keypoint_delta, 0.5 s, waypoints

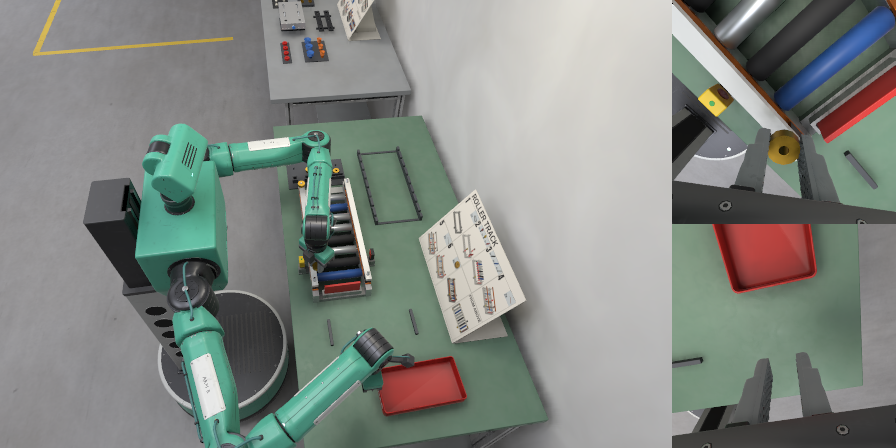R 113 1158 373, 0 100 0, 15 0 -99, 22. L -25 1213 753, 0 100 1, 74 0 -67, 25. Base. Camera 1350, 2 80 61, 100 -3 0

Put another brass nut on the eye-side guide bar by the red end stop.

R500500501 L498498482485499517519500481 B500500500
